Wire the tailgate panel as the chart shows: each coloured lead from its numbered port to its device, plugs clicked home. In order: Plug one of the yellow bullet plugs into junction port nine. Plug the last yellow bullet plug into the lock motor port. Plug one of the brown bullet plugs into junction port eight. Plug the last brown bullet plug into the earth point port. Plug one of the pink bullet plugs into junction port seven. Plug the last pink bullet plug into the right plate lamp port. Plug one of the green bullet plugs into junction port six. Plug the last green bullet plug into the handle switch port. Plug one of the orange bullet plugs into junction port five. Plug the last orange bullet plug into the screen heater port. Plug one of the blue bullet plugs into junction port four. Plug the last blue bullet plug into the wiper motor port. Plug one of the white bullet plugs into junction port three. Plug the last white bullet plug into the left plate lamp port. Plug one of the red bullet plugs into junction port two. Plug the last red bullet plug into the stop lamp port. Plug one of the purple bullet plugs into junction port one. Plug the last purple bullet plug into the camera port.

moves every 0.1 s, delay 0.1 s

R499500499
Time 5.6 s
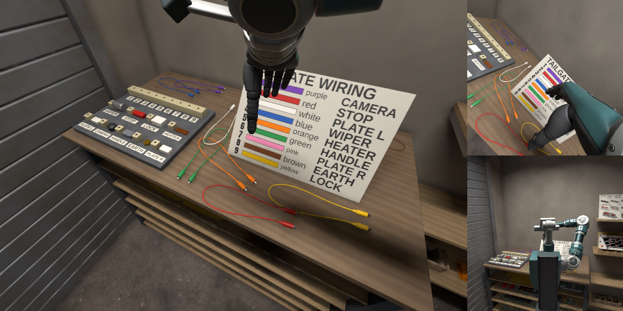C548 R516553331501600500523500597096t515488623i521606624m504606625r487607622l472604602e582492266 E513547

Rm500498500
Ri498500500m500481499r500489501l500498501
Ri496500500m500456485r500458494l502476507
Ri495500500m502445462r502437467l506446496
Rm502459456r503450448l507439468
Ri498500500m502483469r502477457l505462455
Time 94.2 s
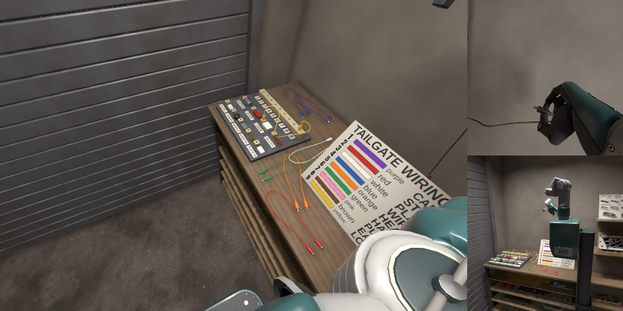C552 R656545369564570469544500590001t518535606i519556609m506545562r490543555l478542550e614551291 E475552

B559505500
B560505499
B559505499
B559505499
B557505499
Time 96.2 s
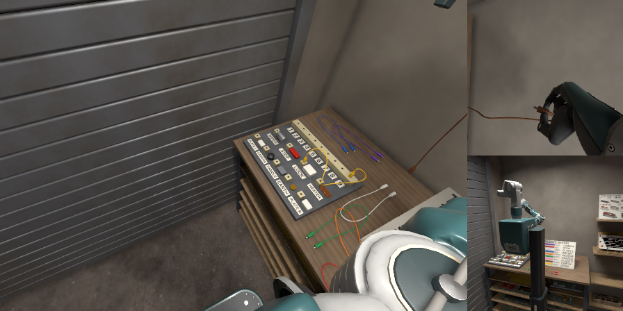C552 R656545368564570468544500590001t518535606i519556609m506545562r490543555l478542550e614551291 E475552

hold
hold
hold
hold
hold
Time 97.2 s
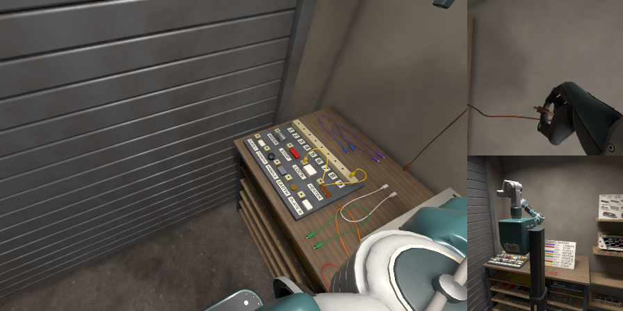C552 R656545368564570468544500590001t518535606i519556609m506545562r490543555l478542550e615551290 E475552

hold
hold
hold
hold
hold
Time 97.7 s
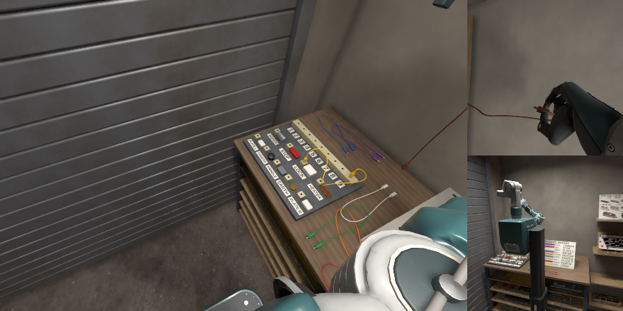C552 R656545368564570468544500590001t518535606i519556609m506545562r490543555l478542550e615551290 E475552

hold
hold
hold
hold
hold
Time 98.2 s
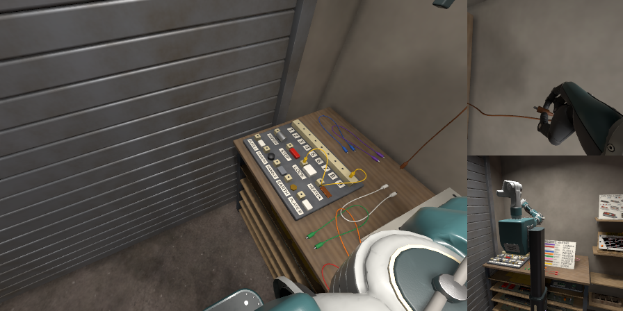C552 R656545368564570468544500590001t518535606i519556609m506545562r490543555l478542550e615551290 E475552

hold
hold
hold
hold
hold
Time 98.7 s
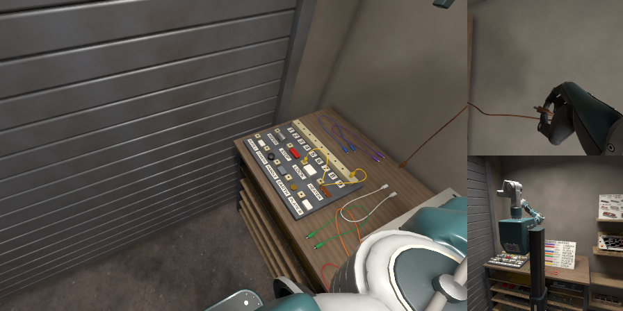C552 R656545368564570468544500590001t518535606i519556609m506545562r490543555l478542550e615551290 E475552

hold
hold
hold
hold
hold
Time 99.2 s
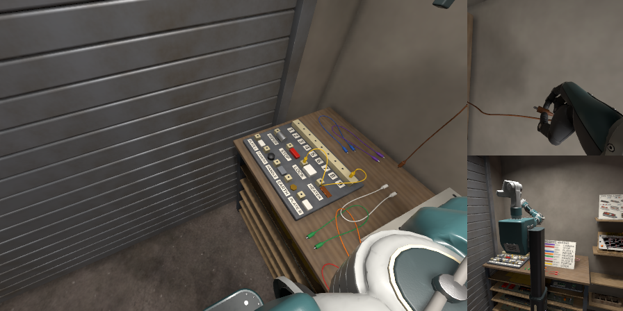C552 R656545368564570468544500590001t518535606i519556609m506545562r490543555l478542550e615551290 E475552

hold
hold
hold
hold
hold
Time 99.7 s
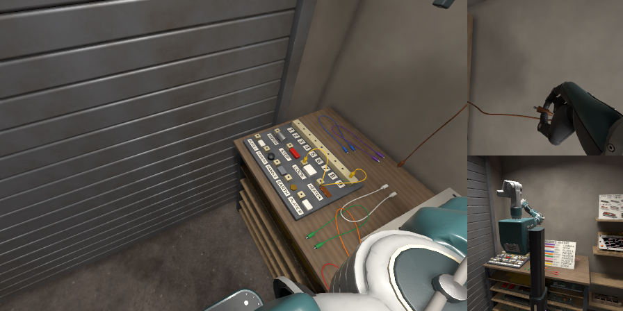C552 R656545368564570468544500590001t518535606i519556609m506545562r490543555l478542550e615551290 E475552

hold
hold
R499499500
R498500502
R497501505
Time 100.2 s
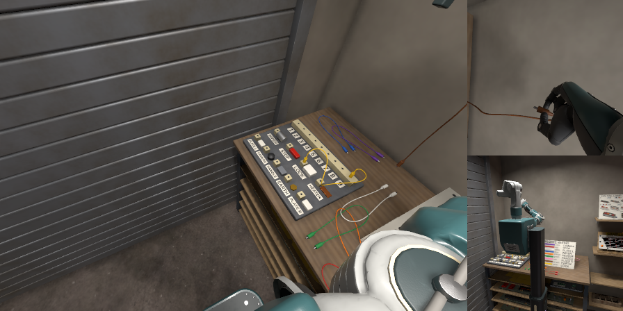C552 R655545369564570468544500590001t518535606i519556609m506545562r490543555l478542550e614551291 E475552

R497502507
R495504510
R492507512
R488510510499500497500
R486513507497500494500
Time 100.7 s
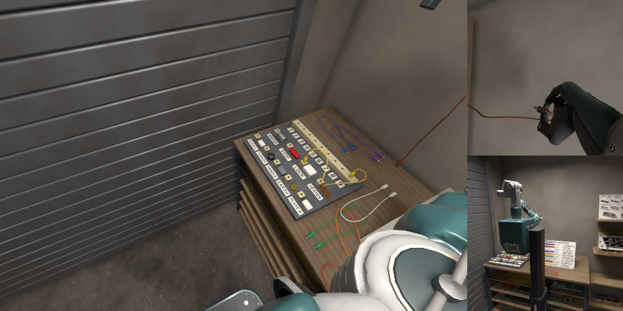C552 R653548375565569468544500590001t518535606i519556609m506545562r490543555l478542550e612552295 E475552

R483516503495499490500
R481519501494499487500
R478524498494499485500t502510495m500500501
R477528496494499486500t502512494i502489494
R476532494495500490500t502513492i502487492
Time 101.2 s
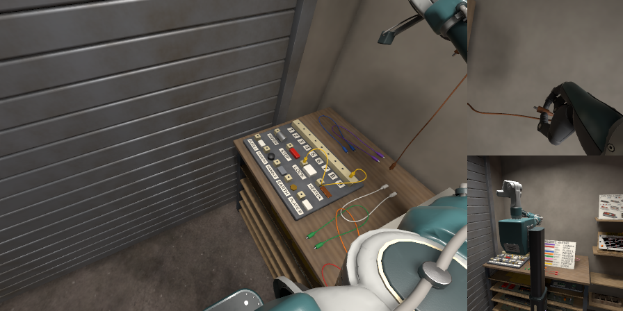C552 R643559376579550463543499590001t518535606i521556609m506545563r490543555l478542550e613553293 E475552

R476535494t502515491i501485490
R475540493499500499500t503517490i500484488
R476544491t503518489i502482487
R476549488i503483488
R477552485500501501500
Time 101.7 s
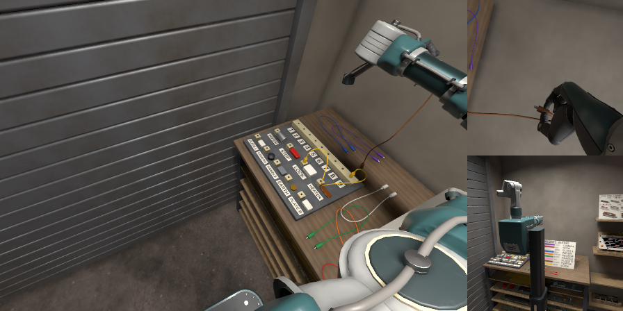C552 R632581372581545462542500591001t518535606i519556609m506546563r490543555l478542550e614554292 E475552

R478554481
R479556478
R482558481
R485561486
R489566494
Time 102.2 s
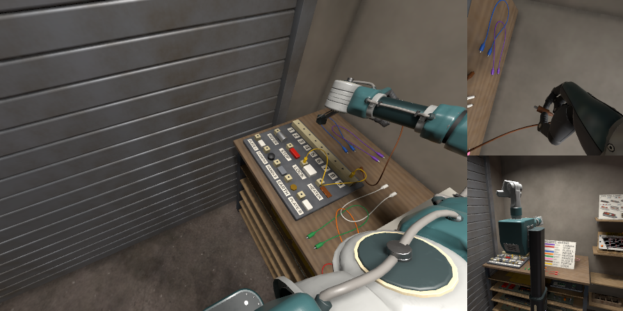C552 R622611364581545462543500590001t518535606i519556609m506546563r490543555l478542550e613558293 E475552

R492569500
R495567503t503516491i503484490e483529519
R496560503t503517490i503484489e482527518
R497551502t503518489i504483488
R497544501
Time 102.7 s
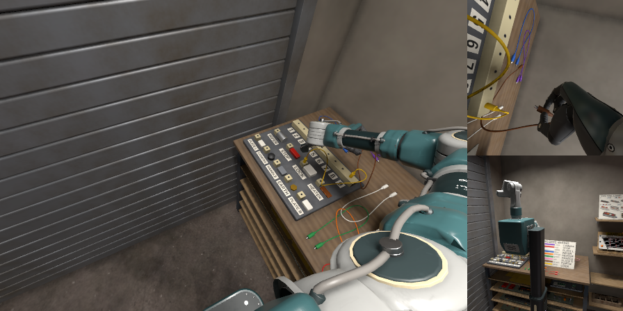C552 R620643365581545462543500590001t518535606i518556609m506546563r490543555l478542550e605572302 E475552

R499533499
R499524499
R499514499
R499508499t502514492i503487492m500500499
Rt501510495i502491495
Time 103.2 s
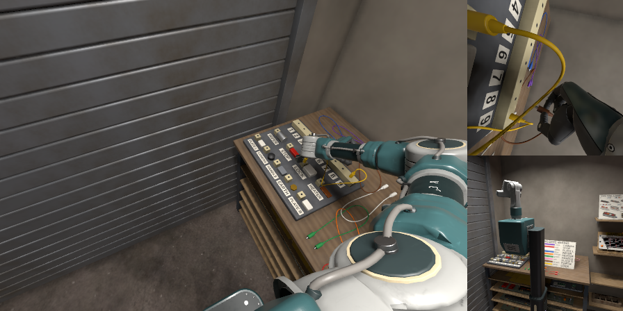C552 R619655365581545462542500591001t518535606i518556609m506545563r490543555l478542550e601579304 E475552

Rt501509495i502492495
hold
hold
hold
hold
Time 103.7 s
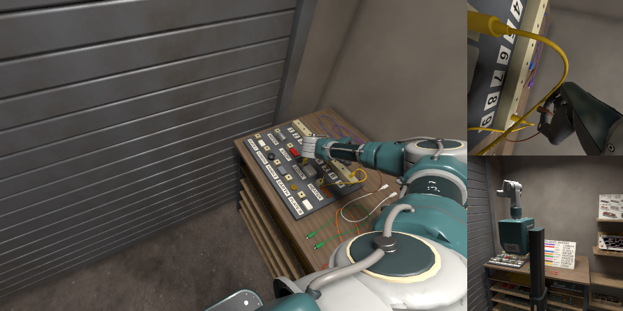C552 R620655365581545462542500591001t518535606i519556609m506545562r490543555l478542550e601579304 E475552

hold
R500499499
hold
R499499499
hold
R499500499
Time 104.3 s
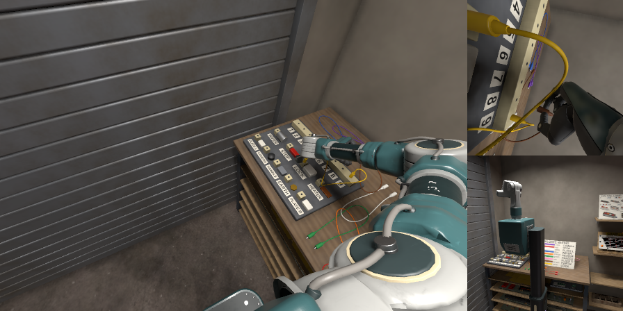C552 R619655366581545462542500591001t518535606i519556609m506545562r490543555l478542550e601579304 E475552

R500505499500501498500
R500511499500501495500
R500517498500500492500
R500519498500499491500
R500517498500500494500
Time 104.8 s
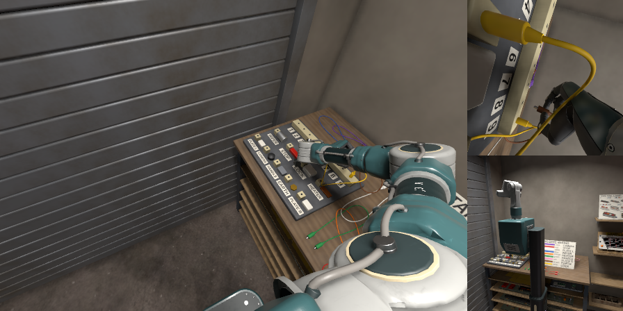C552 R620661366585538462542496590001t518535606i519556609m506545562r490543555l478542550e595586306 E475552

R500512498
R500508498
R500507498
R499507499
R499506499
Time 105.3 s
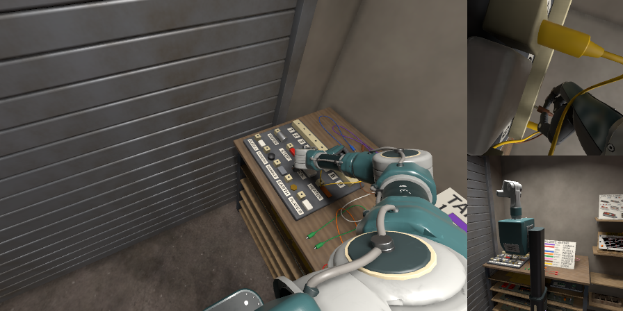C552 R620666366585536462543495590001t517535606i519556608m506545562r490543555l478542550e592590307 E475552

R499505498t501510495i501489494m500500501
Rt502512494i502487492
Rt503514493i503486491
Rt503515492i503484490
Rt503518490i504482488
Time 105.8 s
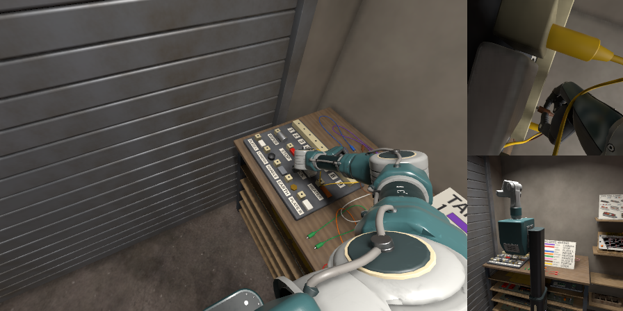C552 R621667366585536462543495590001t517535606i519556608m506545563r490543555l478542550e592591307 E475552

R498502499
R497503499500499500500
R497505499
R497506499
R497507499
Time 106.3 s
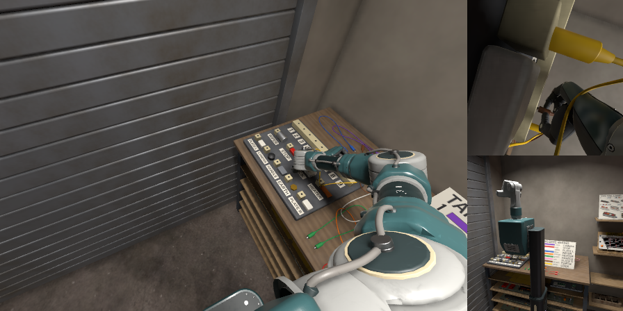C552 R620668367586536463542494590001t515536606i518557609m506546563r490543555l478542550e591591308 E475552

R498508499
R498509498
R499508498
hold
hold
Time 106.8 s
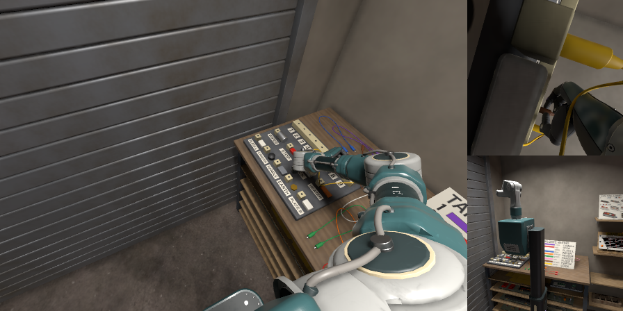C552 R621669367586536463542494590000t514536606i518557609m506546563r490543555l478542550e590593308 E475552

R499506498499500503500t507517490
R499506498499500505500
R498507498t505517490
R498508498
hold
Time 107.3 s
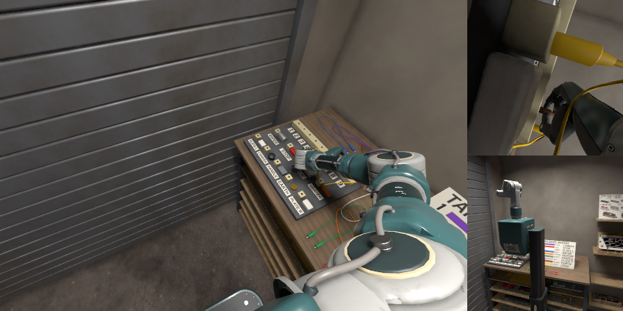C552 R620670367584539462543496590001t513536606i518557609m506546563r490543555l478542550e591592308 E475552

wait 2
R499505498t503509496i502490495
R499503498500500500500t501500500i500499500
R499501499t500499500i500501500
R499498499t501498500i500502500
R499495498t501497501i500502500
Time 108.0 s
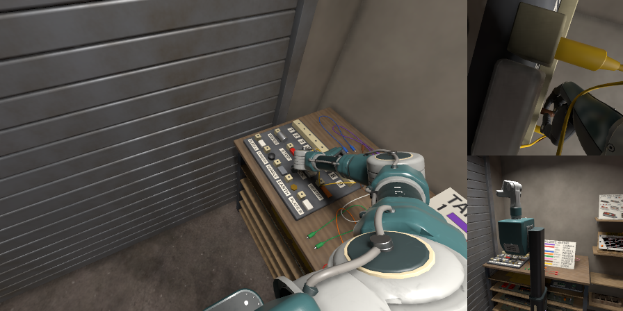C552 R620670366584539462543496590003t513534606i518558609m506546563r490543555l478542550e591592307 E475552

R499494498t500497501i499503500
R498493499t501492500i499508499m500499504r500498504l501498502
R497491500t503495500i499506499m500498507r500499503l501498505
R495485501t504498500m500498507r500498507
R493479501m500500506r500499504l500499506
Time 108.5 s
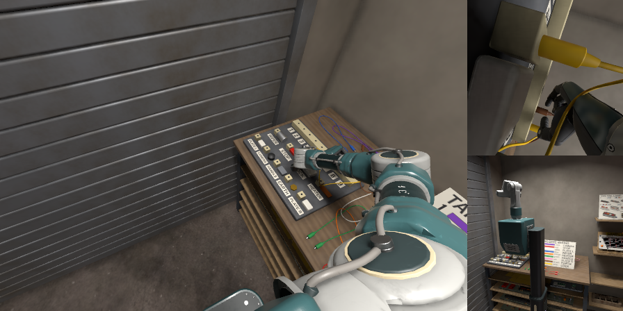C552 R618666367584539462543496590012t516527606i517565608m506543569r490541560l479540554e592589307 E475552

R492470502m500500504
R492462502m500500503r500500502l500500504e511479501
R495454501r500500502e514474500
R497451500r500500502
R498454499m500500501r500500502
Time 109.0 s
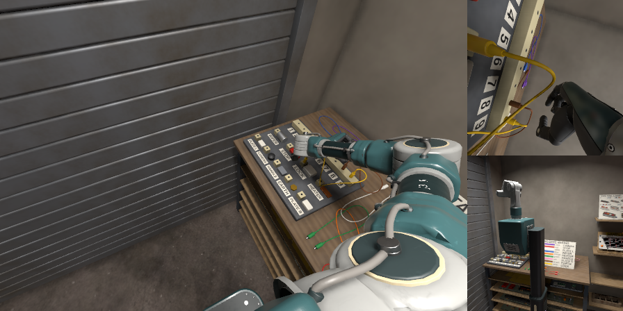C552 R616647368584539462543496590011t517528606i517566608m506543574r490540564l478539560e599578306 E475552

R498460499r500500502
R499471499
R499480499
R499490499
hold
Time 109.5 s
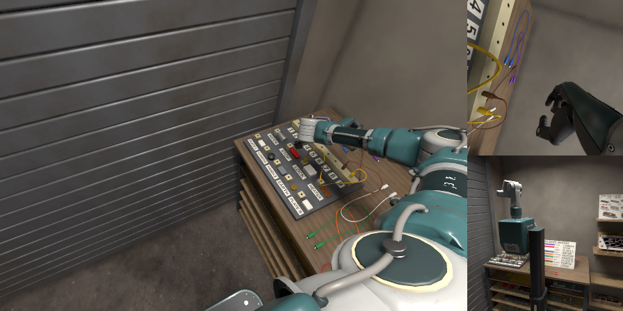C552 R615633369584539462543496590011t517528606i517566608m506543574r490540566l478539560e603572304 E475552

hold
hold
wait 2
Re501507496
Re501513494
R500499498e501515493
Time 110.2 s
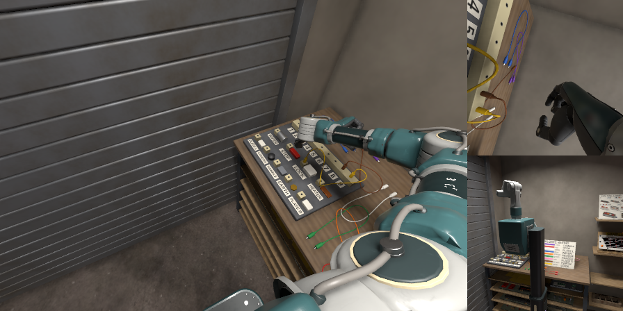C552 R615633368584539462543496590011t517528606i517566608m506543574r490540566l478539560e604574303 E475552

Re500515493
Re500515493
R499499499e499517493
Re498518493
Re498519491
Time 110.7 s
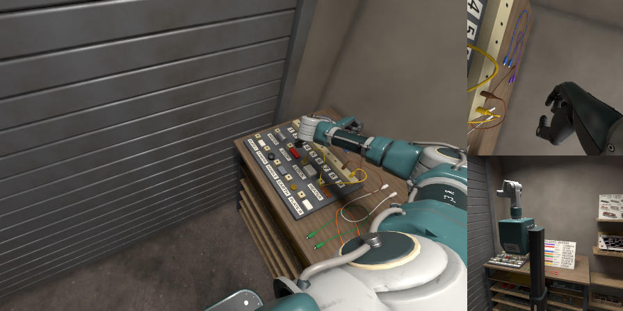C552 R615633369584539462543496590011t517528606i517566608m506543574r490540566l478539560e604582299 E475552

Re497520491
Re496522490
Re494523490
Re492525489
R500499499e490526489
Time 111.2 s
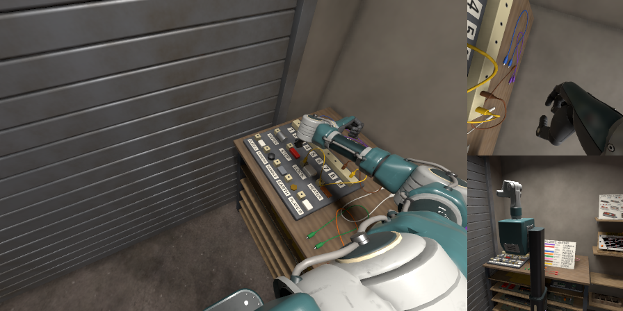C552 R615633369583539461543496590011t517528606i517566608m506543574r490540566l478539560e601593294 E475552

Re488527489
R500499498e489523491
Re493514495
hold
hold
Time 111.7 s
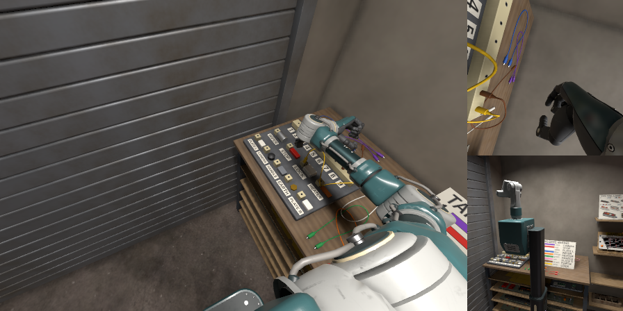C552 R615633369583539461543496590011t517528606i517566608m506543574r490540566l478539560e597602290 E475552

hold
B504499500
B512498500
B522496500
B532494500
B541492500
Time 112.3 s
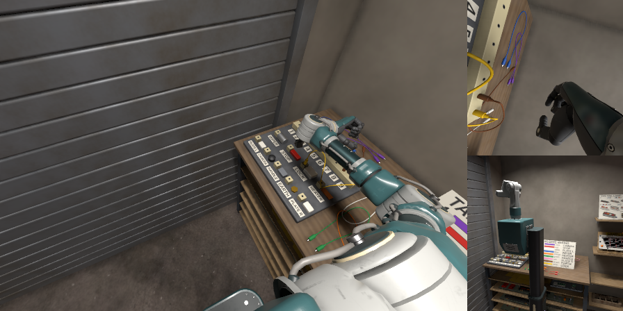C552 R615633369584539462543496590011t517528606i517566608m506543574r490540566l478539560e597602293 E475552

B547491500
B551491500
B553490500
B554490500
B553490500
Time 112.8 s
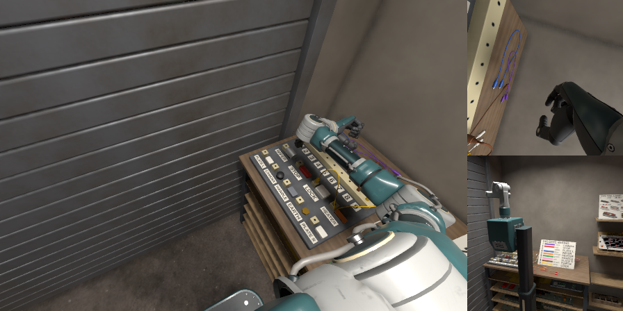C552 R615633369584539461543496590011t517528606i517566608m506543574r490540566l478539560e597602293 E475552

B551491500
B546491500
B539492500
B531494500
B522496500
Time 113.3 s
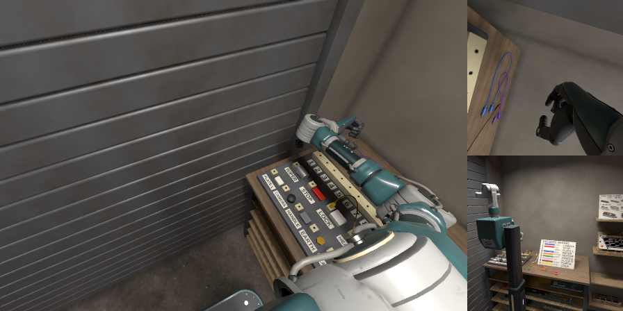C552 R615633368584539461543496590011t517528606i517566608m506543574r490540566l478539560e598602290 E475552

B512498500
hold
hold
hold
hold
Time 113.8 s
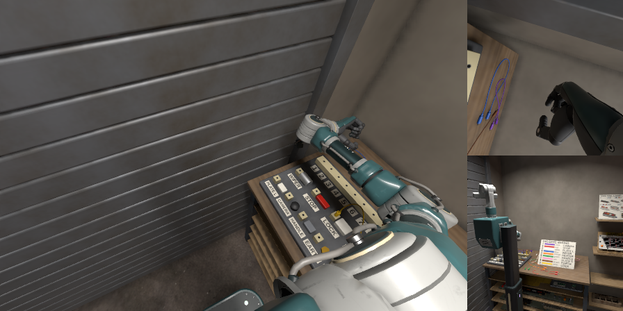C552 R615633368584539461543496590011t517528606i517566608m506543574r490540566l478539560e598602290 E475552

hold
hold
hold
hold
R505500496502503504500
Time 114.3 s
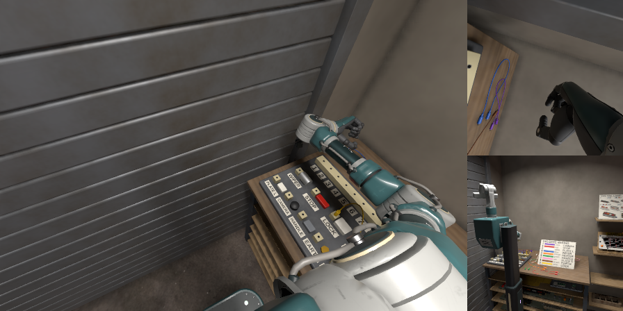C552 R615633369584539461543496590011t517528606i517566608m506543574r490540566l478539560e597602290 E475552

R512502493504506508500
R519504490507509512500
R525506488509512516500
R530507485512514519500
R534508483514516520500
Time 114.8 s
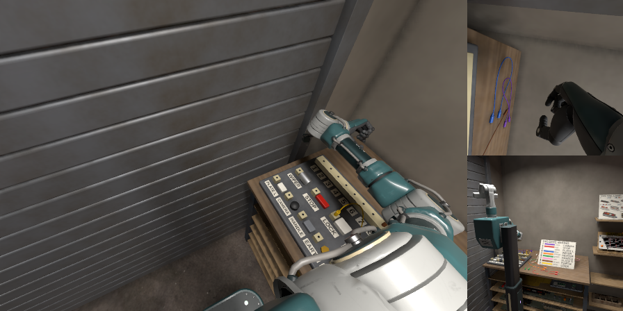C552 R623636365568559455557497582011t517528606i517566608m506543574r490540566l478539560e601602285 E475552

R535509481516517520500
R536509481517518519500
R536510480519518518500
R536509480520518516500
R535510479521518514500
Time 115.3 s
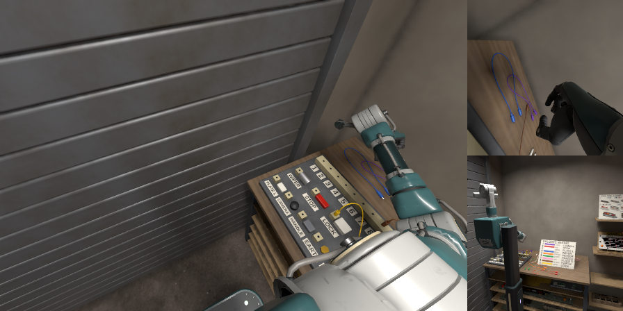C552 R640643356528589463580499560011t517528606i517566608m506543574r490540566l478539560e602606274 E475552

R535511479521519512500
R534512480520521510500
R532514481519522508500
R527520483519524505500e491511494
R523527484518526503500
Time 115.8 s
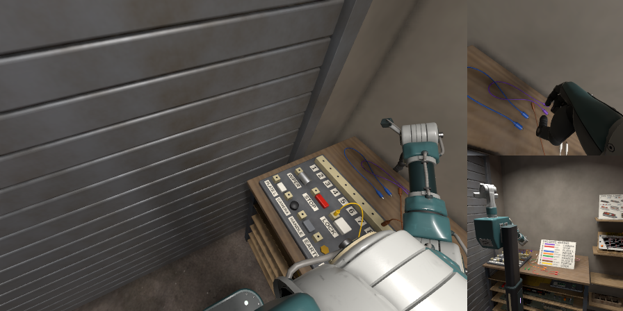C552 R657650347502600493596500526011t517528606i517566608m506543574r490540566l478539560e598613267 E475552

R520532485517526501500
R518534487517526500500
R515533488516525499500
R513531489515523498500
R511527491512520496500
